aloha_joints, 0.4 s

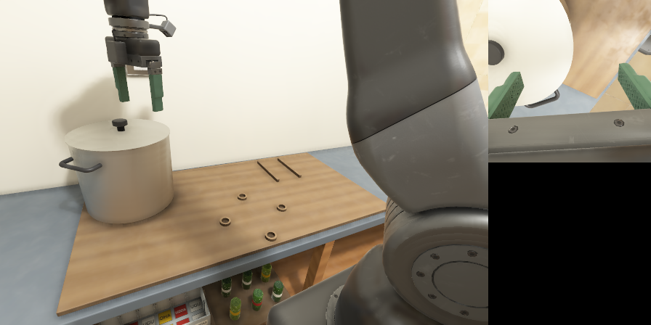R joints -32 35 66 0 78 92, 565 234 330, 1 0 -100, -86 -50 0, 104. Torso joints 515. Base. Camera 9 272 451, 78 -43 -45, -46 -89 7
[-0.552, 0.617, 1.157, -0.004, 1.362, 1.598, 0.95, 0.515, 0.000, 0.000, 0.000]

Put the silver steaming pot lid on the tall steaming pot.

[-0.559, 0.540, 1.260, -0.004, 1.338, 1.605, 1.00, 0.515, 0.000, 0.000, 0.000]
